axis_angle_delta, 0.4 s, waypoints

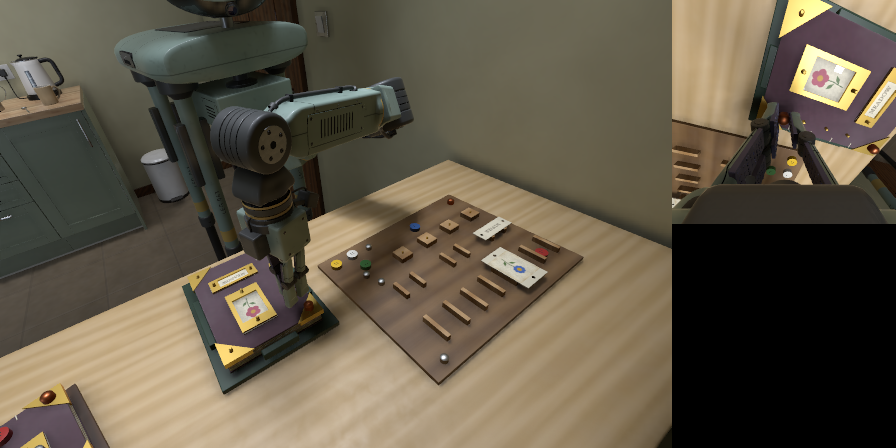R 645 -220 940, -1 1 -100, -98 -21 1, 13. Base. Camera 1003 -375 1324, -66 48 -58, 64 76 -10

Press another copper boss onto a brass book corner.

position: 0.5 -10.3 -0.2; rotation: -0.62 -0.78 -0.03 0.6; gripper: 0.0
base: -0.1 0.0 0.0
